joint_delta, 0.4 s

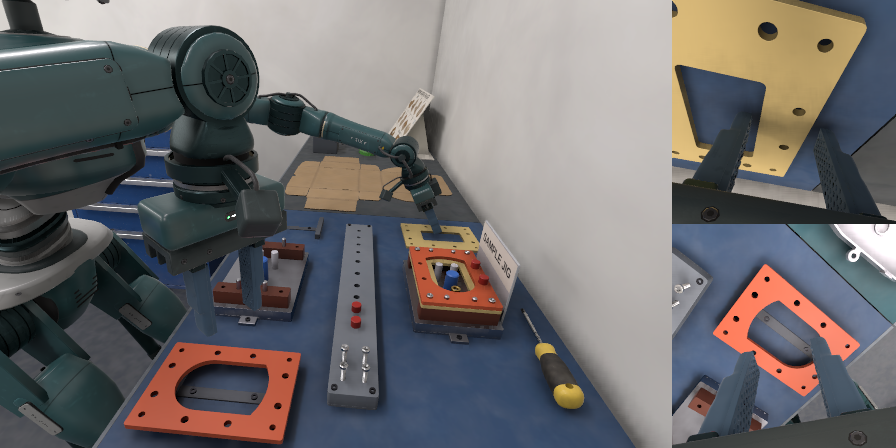R joints 100 64 -88 114 -82 98 -93, 406 -285 976, 0 0 -100, -61 -80 0, 40. L joints 81 22 -97 35 -95 50 17, 730 288 818, 48 2 -88, -2 100 1, 49. Torso joints 337. Base. Camera 519 -551 1202, -5 90 -43, 100 7 4

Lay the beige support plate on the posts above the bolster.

L497494503487504500492500 B500500500
